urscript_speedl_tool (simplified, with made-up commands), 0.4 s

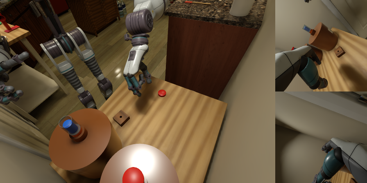R -402 254 317, 97 -21 13, 16 14 -98, 119, tips 21 -14 152, 30 130 154, 6 130 155. L -26 454 396, 33 92 -23, 54 1 84, 40, tips 21 -16 153, 21 -99 155, 8 -54 93. Base. Camera 628, -9 77 63, 99 11 0

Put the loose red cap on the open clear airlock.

right: speedl(in_tool([0.000, 0.000, 0.000, 0.00, 0.00, 0.00]), a=5)
right: rq_move(0)
right: set_thumb([0.000, 0.000, 0.000])
right: set_index([0.000, 0.000, 0.000])
right: set_middle([0.000, 0.000, 0.000])
left: speedl(in_tool([0.018, 0.179, 0.144, -0.04, 0.03, -0.14]), a=5)
left: rq_move(169)
left: set_thumb([0.000, 0.000, 0.000])
left: set_index([0.000, 0.000, 0.000])
left: set_middle([0.000, 0.000, 0.000])
set_base([0.000, 0.000, 0.000])
